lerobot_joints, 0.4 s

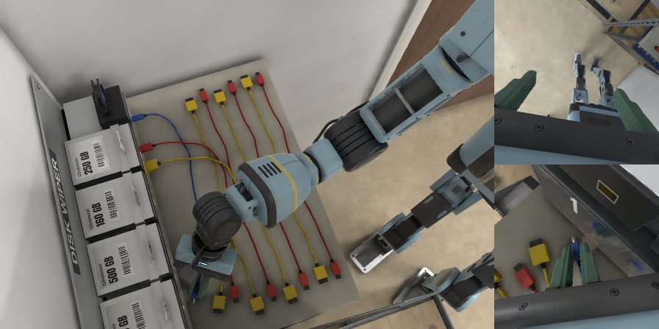R joints 37 10 7 67 25 -70 -48, 606 -320 19, 53 23 -82, 54 -83 11, 12. L joints 111 50 -74 129 114 -104 83, 292 199 385, 0 0 -100, 0 -100 0, 110. Torso joints 519. Camera 599 -167 1030, -23 -27 -93, -75 66 0
{"right_j1.pos": 37.3, "right_j2.pos": 9.7, "right_j3.pos": 6.9, "right_j4.pos": 67.1, "right_j5.pos": 25.1, "right_j6.pos": -69.6, "right_j7.pos": -47.5, "right_grip.pos": 11, "left_j1.pos": 110.8, "left_j2.pos": 50.2, "left_j3.pos": -74.4, "left_j4.pos": 128.7, "left_j5.pos": 114.1, "left_j6.pos": -104.1, "left_j7.pos": 82.9, "left_grip.pos": 100, "t1.pos": 519.3}

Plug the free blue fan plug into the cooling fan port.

{"right_j1.pos": 37.3, "right_j2.pos": 9.9, "right_j3.pos": 6.9, "right_j4.pos": 68.2, "right_j5.pos": 25.1, "right_j6.pos": -70.6, "right_j7.pos": -47.1, "right_grip.pos": 0, "left_j1.pos": 110.8, "left_j2.pos": 50.2, "left_j3.pos": -74.3, "left_j4.pos": 128.7, "left_j5.pos": 114.2, "left_j6.pos": -104.1, "left_j7.pos": 82.9, "left_grip.pos": 100, "t1.pos": 519.3}
